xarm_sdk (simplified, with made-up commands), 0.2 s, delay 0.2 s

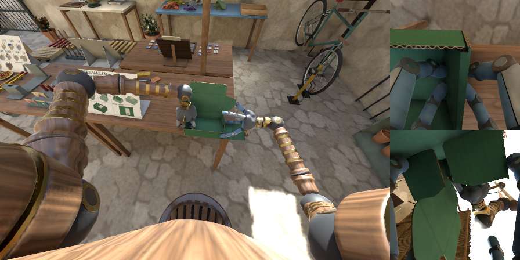R 644 -129 909, 17 98 -14, -43 20 88, 195, tips 0 -108 178, 113 0 177, 0 113 177, -114 0 177. L 639 112 827, 7 -1 -100, -70 71 -6, 36, tips 0 28 174, 28 -3 174, 3 -28 174, -25 2 173. Base. Camera 106 6 1541, 56 6 -83, 10 -99 0
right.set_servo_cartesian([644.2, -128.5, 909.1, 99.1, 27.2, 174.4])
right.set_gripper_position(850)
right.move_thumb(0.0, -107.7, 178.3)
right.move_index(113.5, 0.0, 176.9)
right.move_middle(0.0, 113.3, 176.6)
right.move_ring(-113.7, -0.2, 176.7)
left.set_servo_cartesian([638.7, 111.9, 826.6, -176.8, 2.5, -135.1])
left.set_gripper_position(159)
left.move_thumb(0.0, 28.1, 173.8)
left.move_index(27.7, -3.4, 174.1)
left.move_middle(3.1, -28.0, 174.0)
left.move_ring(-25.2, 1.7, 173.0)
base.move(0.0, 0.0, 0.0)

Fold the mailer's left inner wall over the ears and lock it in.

right.set_servo_cartesian([644.2, -128.4, 904.6, 99.0, 25.8, 174.4])
right.move_thumb(0.0, -119.3, 174.3)
right.move_index(112.5, -1.0, 176.9)
right.move_middle(0.0, 113.4, 176.5)
right.move_ring(-113.6, -0.1, 177.0)
left.set_servo_cartesian([638.3, 113.1, 824.4, -177.1, 2.6, -135.0])
left.set_gripper_position(56)
left.move_thumb(0.0, 19.2, 169.6)
left.move_index(11.7, -0.4, 166.1)
left.move_middle(0.1, -12.0, 166.0)
left.move_ring(-10.4, 0.6, 164.7)
base.move(0.0, -0.1, 0.0)
